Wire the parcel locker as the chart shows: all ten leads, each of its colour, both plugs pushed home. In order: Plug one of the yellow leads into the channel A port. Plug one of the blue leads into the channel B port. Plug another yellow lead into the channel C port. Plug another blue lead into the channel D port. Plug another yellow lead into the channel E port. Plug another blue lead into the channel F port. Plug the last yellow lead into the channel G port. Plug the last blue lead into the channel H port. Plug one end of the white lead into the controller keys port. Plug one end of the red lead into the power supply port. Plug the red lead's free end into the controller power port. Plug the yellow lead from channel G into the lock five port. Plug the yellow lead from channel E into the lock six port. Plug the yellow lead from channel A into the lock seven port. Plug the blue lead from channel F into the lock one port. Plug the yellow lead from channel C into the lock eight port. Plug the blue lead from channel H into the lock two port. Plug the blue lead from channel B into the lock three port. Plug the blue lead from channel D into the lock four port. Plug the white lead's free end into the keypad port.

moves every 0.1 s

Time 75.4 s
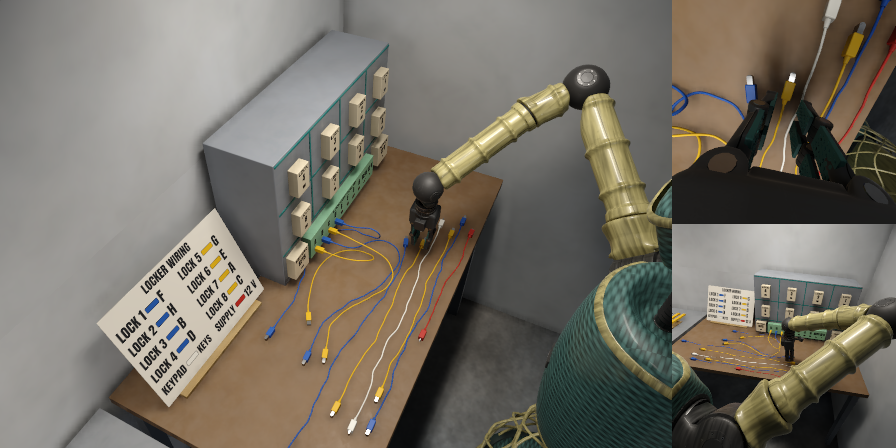C545 R568803537505599509590500456022e665684562

R501520501496500502500e504517509
R501516501496500502500
R500511500
R500509499
R499506499
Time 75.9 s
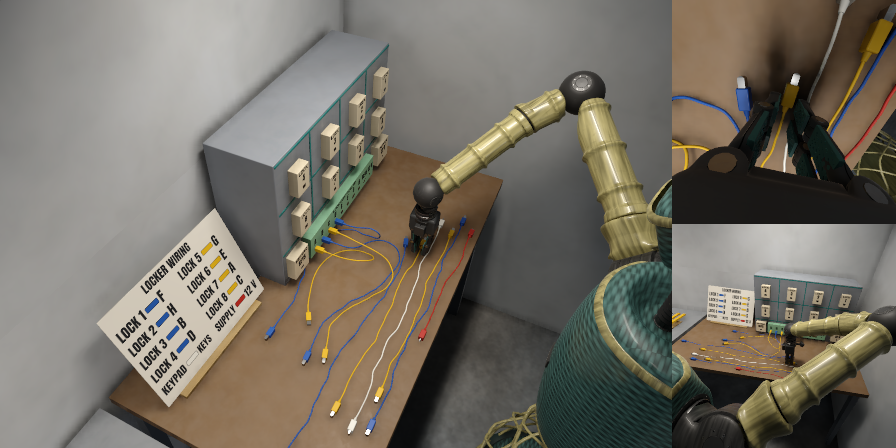C545 R569811537503600505590500456021e665690565

R499503500
hold
hold
R500499499500500500479
hold
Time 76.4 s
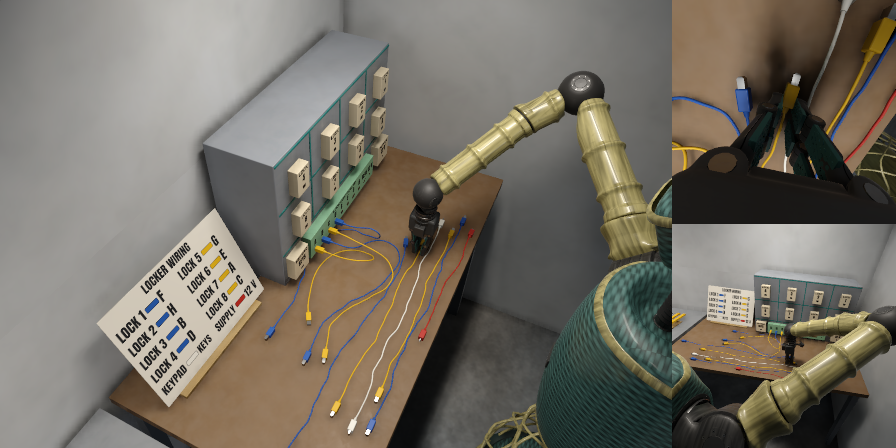C545 R569811537503600505590500456014e665690565

R500500500
R500500500
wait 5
R500501500
hold
hold
R500488500500499501500e508499500
R500476500500497501500e515495499
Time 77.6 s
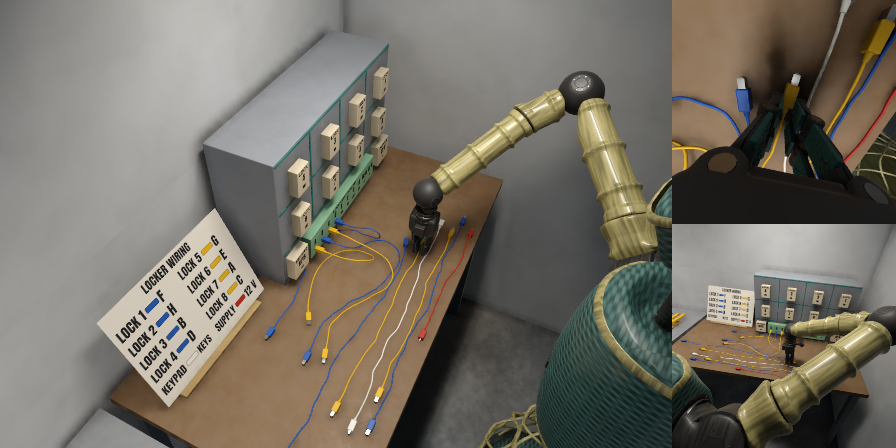C545 R568810537502600505590500456014e666690565

R498472501502491503500e516493498
R495476502503486505500e516495499
R492481505503484506500e516499501
R490485507503484507500
R488489508502484508500
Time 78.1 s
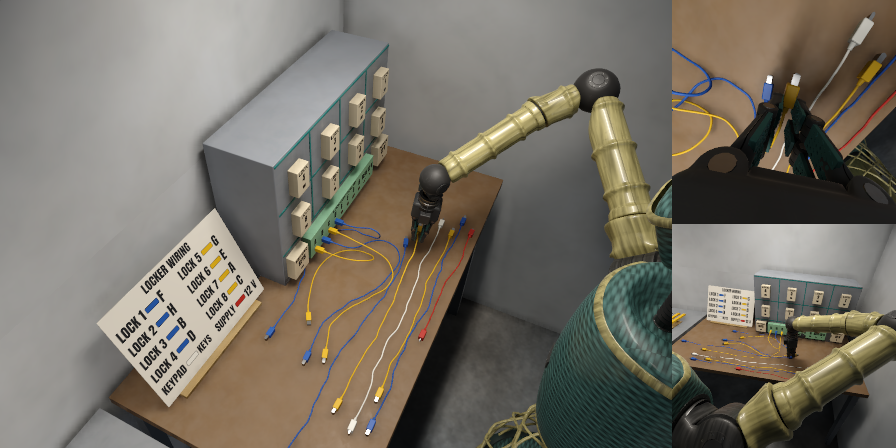C545 R565797540491599508597511479014e675688565

R487492508502484508500
R486494507501484509500
R487495507501485510500e517516507
R488496508500485510500
R488496508499485511500
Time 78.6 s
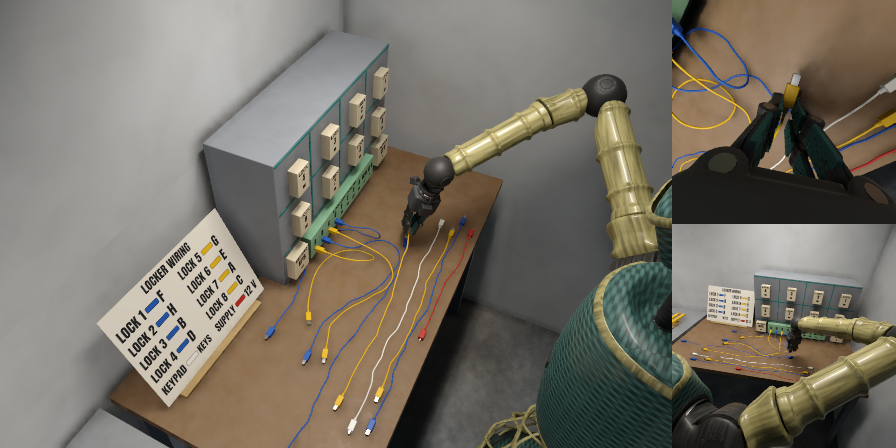C545 R558794544472596505596527509014e683695568

R487496507499486511500
R487497506498486511500
R488498506497486512500
R488498507497486512500
R488498507496487512500
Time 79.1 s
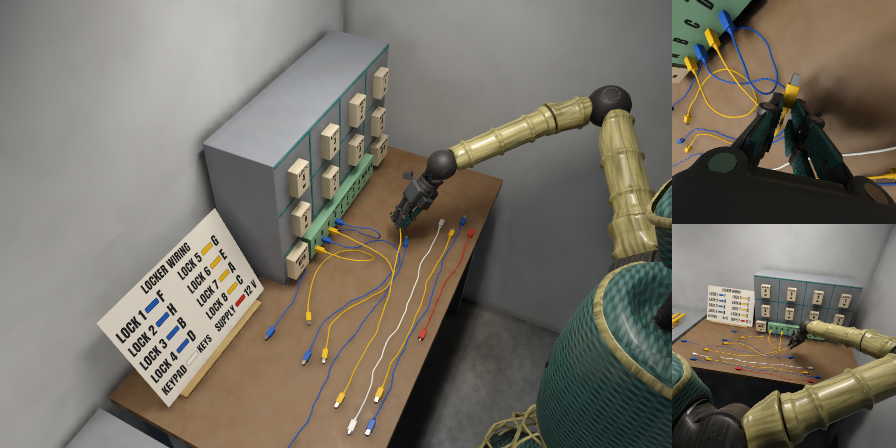C545 R551793548454588491582547532014e691705571

R488498506495487512500
R488499506494487512500
R489499506493488512500
R488499507492488512500
R488499507492489512500
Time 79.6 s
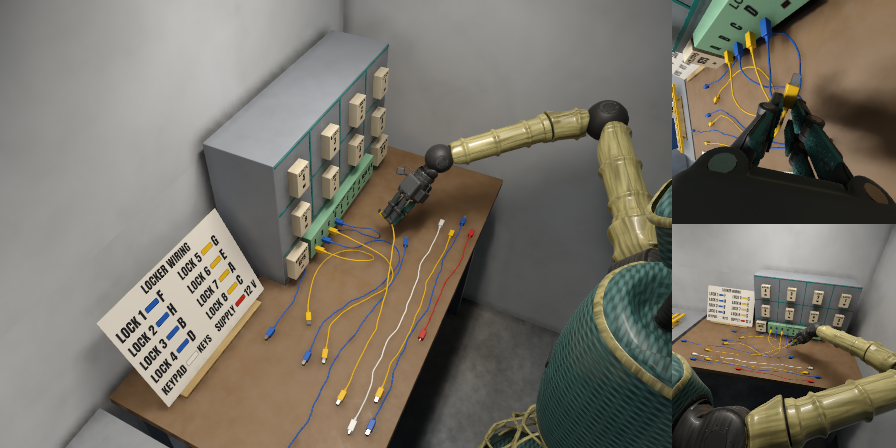C545 R544792552441574468561567543014e695720574

R488500506491489512500
R488501506490489512500
R488501507489490512500
R488502506489490512500
R488503505488491511500
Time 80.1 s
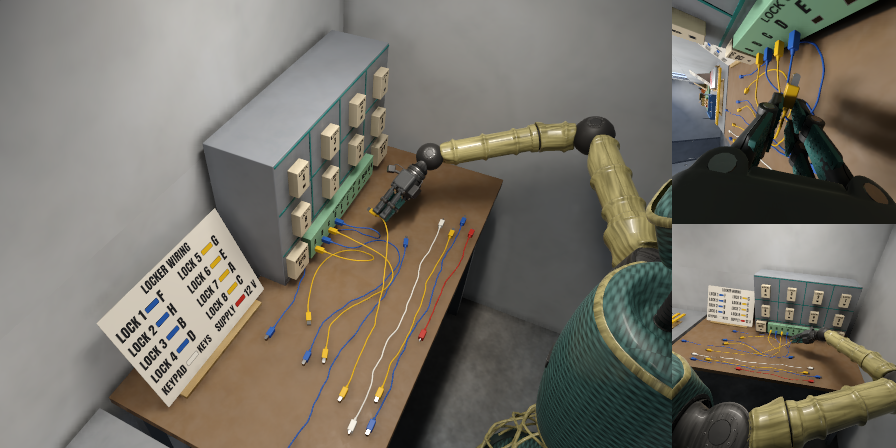C545 R538793556436553444535585539014e691735576

R489505506487491511500
R490508505487491511500
R490511504487492510500
R491513504486492509500e477532499
R491514503485492509500
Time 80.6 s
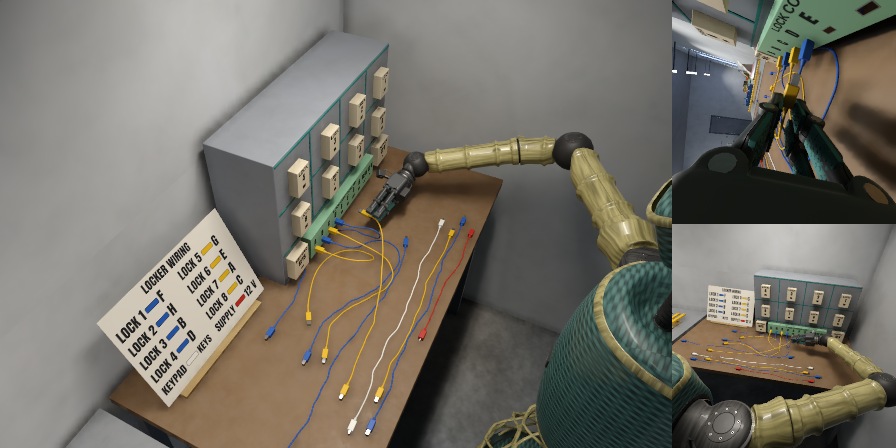C545 R533797559440525424513597521014e680750577

R491515504486494509500
R489514504488495508500
R486511505491496505500
R484507506494497503500
R485505506
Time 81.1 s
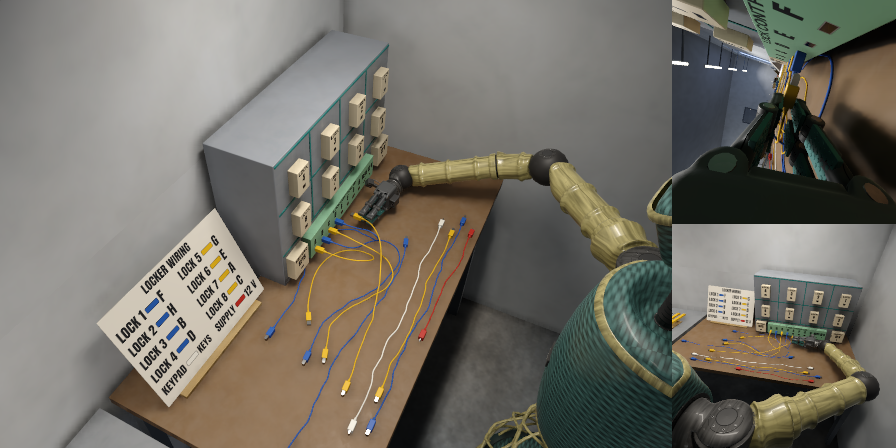C545 R526804562445502416500600502014e665762574

R488503505
R493501502
R497499499
hold
R500499500
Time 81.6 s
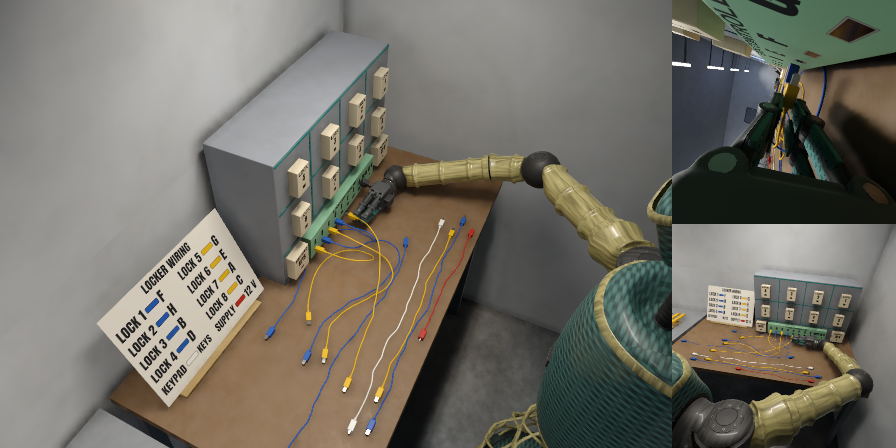C545 R523805564445501416500600502014e661763574

hold
hold
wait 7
R496499501
R491499503500500499500
R490499503
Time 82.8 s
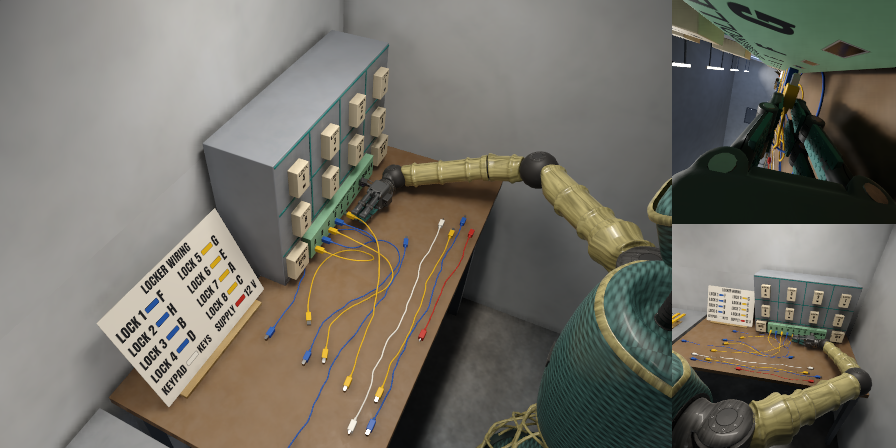C545 R521805565445502416501600502014e658763573

R492499503
R495499502
R498500500
hold
hold
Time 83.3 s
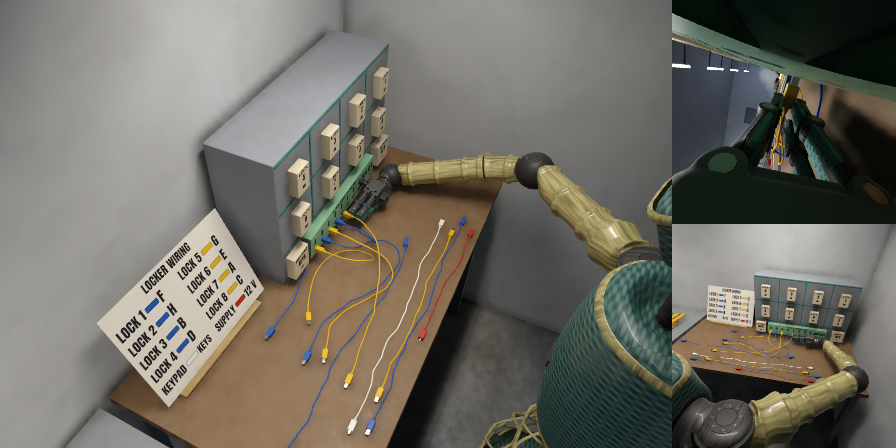C545 R519805566446502416501600502014e656763573

R497500502
R494500503
R492500504
R492500504
R492500504
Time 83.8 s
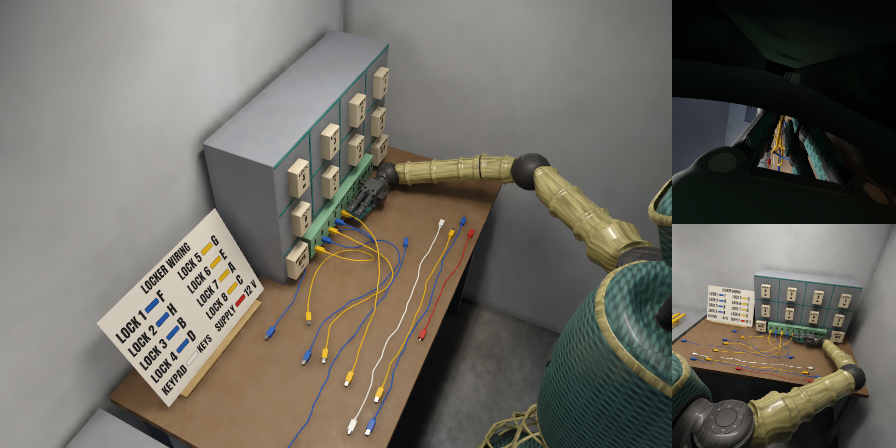C545 R517805567447502415501600501014e653764572

R495500503500502500500
R496500502
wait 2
R498500501
R500500500
R501500499
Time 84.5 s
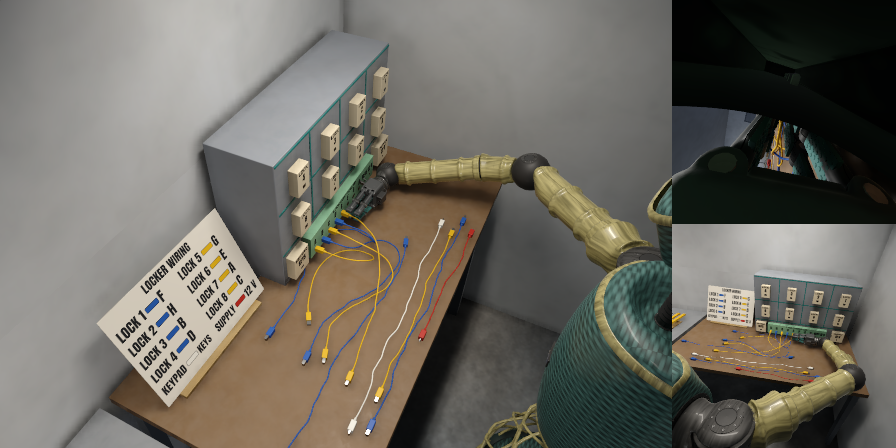C545 R517805567446502416501600501014e653764572

hold
hold
R500500500500500500518
hold
hold
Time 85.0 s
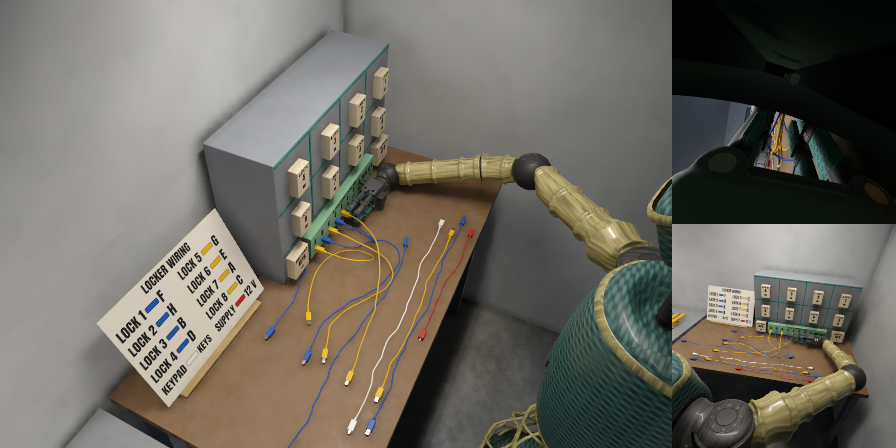C545 R517805567445502416501600501032e653764572

R500499499
hold
hold
hold
R506499507
R512496516
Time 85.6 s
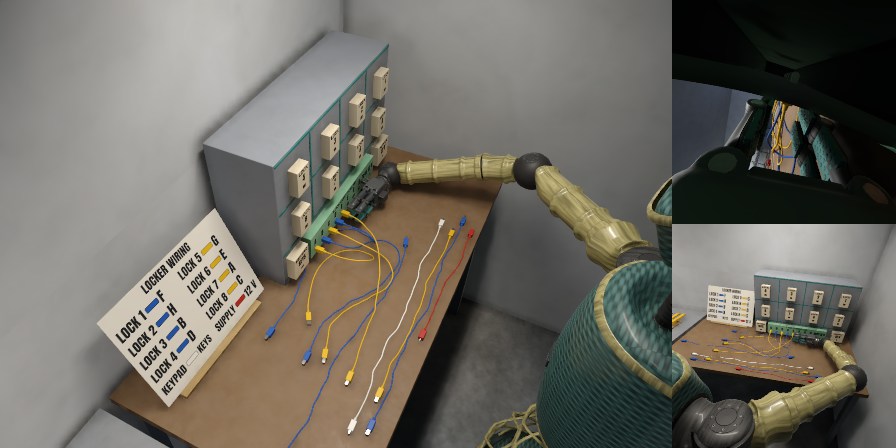C545 R519805569445502416501600501032e654763572

R516488520502502499500e516492505
R517479517504504497500e527485507
R517472509508506495500
R514469500512508493500
R515473496513508491500
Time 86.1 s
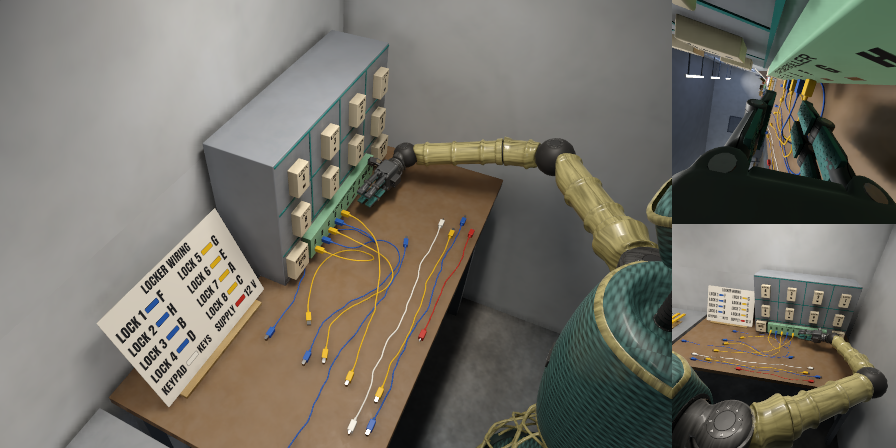C545 R527792575437518424510598515032e669753576

R518478495513507490500
R520483493513507489500
R520486490512507489500
R518490487512508489500
R517494486512508489500
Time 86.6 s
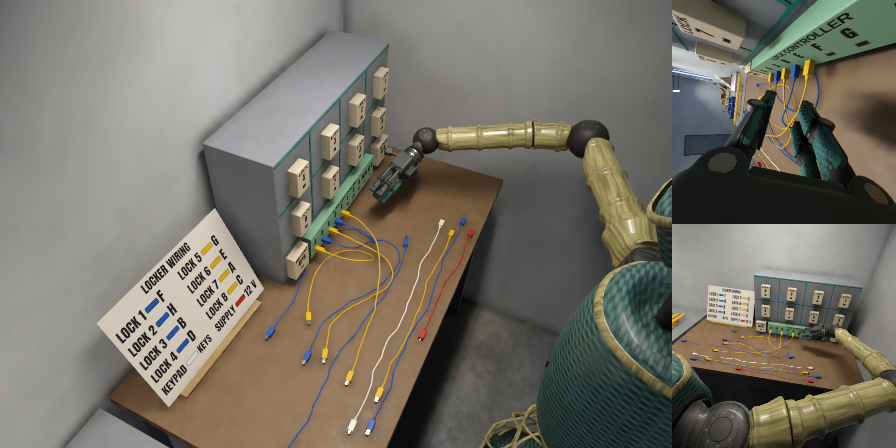C545 R538785570434547441533588533032e689736577

R515496486512508489500e522482497
R514498486511509488500e519481496
R511499486510510488500e513478496
R509499486510511489500
R508500486509511489500
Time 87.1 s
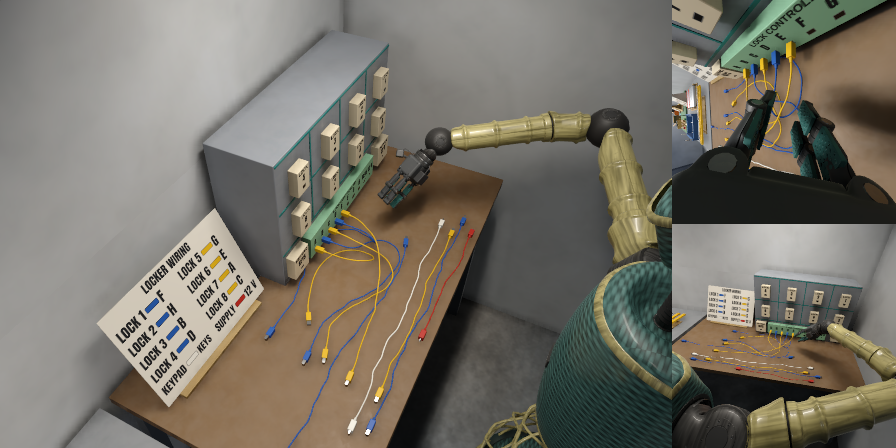C545 R544784563437570466557572541032e699725575

R507501486508511489500
R505501487508512489500
R505501486508513489500
R504501486507514489500
R503502486505514489500e482473495
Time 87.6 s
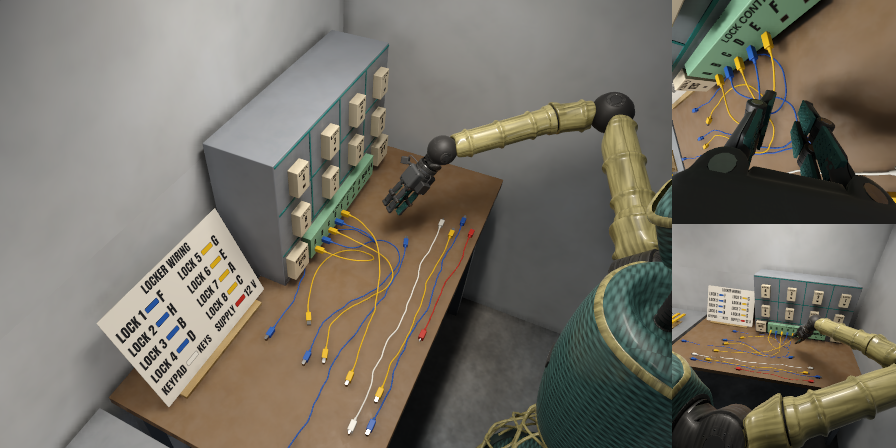C545 R547785556447584491578553533032e696710572

R503503486504514488500e479475495
R503503487504514488500
R503502486504514489500
R504503485503514488500
R505503484502513488500
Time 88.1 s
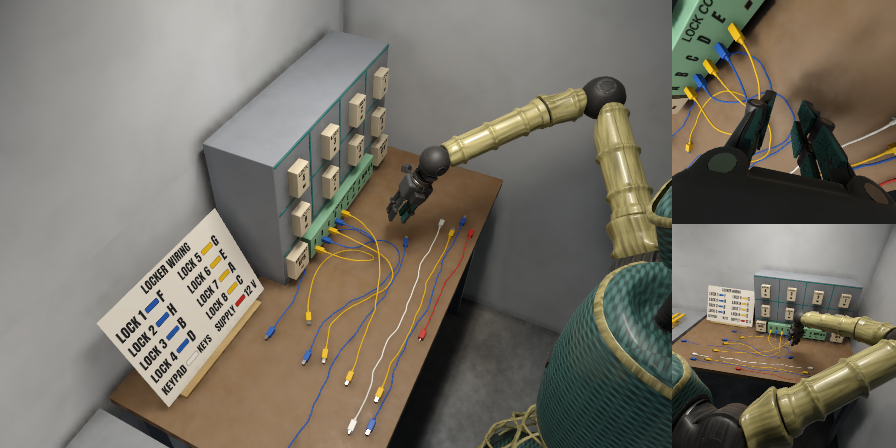C545 R549787548466594508593533512032e683696568

R507505483501513487500
R509507483501513487500
R509508483500512487500e470485491
R509512485499510487500e471491493
R509516488499509488500e472494493
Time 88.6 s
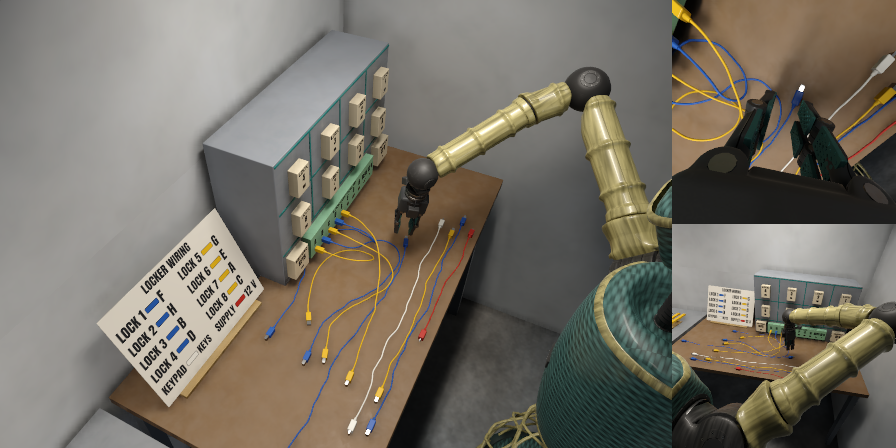C545 R554792540491599514599510491032e667686563

R507518491499508490500e475498495
R504517494499506492500e479501497
R503516497499504495500
R502513498
R501506499500500499500
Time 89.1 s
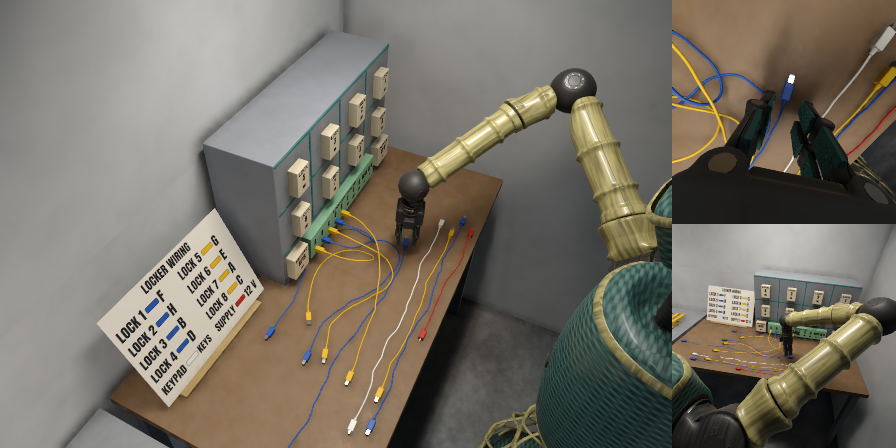C545 R557800538502599513598500483032e657687561

hold
R500500499
hold
hold
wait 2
R500509500498500501489
